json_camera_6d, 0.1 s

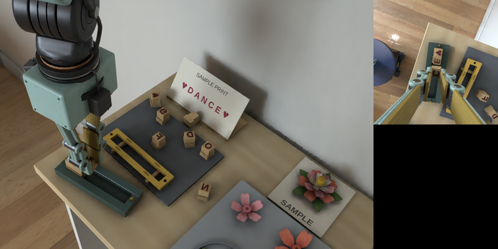R -190 65 778, -7 65 76, 52 -63 58, 19. Camera 727, 7 -65 -76
{"arm": {"position": [-0.190, 0.065, 0.778], "rotation": [-0.853, -0.430, 0.297, 0.518, -0.625, 0.584], "gripper": 0.019}}

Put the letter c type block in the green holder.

{"arm": {"position": [-0.191, 0.067, 0.779], "rotation": [-0.853, -0.429, 0.296, 0.518, -0.625, 0.584], "gripper": 0.010}}
